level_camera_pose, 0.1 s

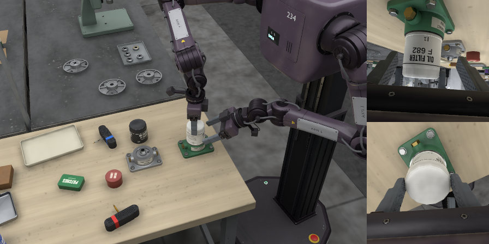R 16 945 1054, -1 100 0, 11 0 99, 67. L 63 964 1036, -80 59 15, -18 1 -98, 88. Base. Camera 1859, -2 66 75, 100 3 0
R504736513499600500511500599067 L516741509420559515482501402088 B500500500

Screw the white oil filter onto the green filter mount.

R505736514500600501512499599057 L507746513420559510488500401088
